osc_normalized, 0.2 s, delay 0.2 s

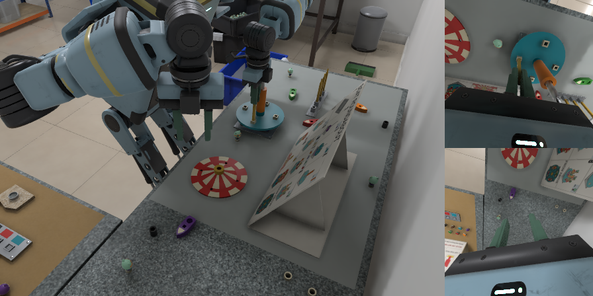R 399 -416 1129, -1 0 -100, 89 47 -1, 42. L 347 25 934, 1 0 -100, 1 100 0, 7. Base. Camera 687 -847 1549, -35 66 -66, 88 47 0

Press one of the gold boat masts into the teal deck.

[0.000, 0.000, 0.000, 0.000, 0.000, 0.000, 0.24, -0.001, 0.000, -0.056, 0.000, 0.000, 0.000, 1.00, 0.000, 0.000, 0.000]
